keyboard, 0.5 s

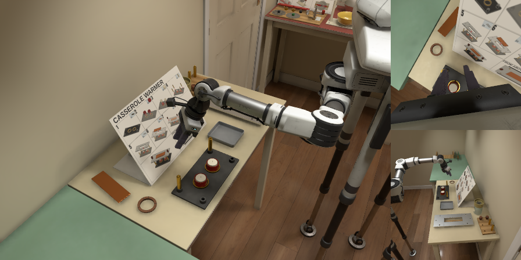R -72 810 863, -45 89 -8, -18 0 98, 36. Base. Camera 1011, -1 66 75, 100 1 0

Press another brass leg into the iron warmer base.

> d3 r63 w127 e8 j1
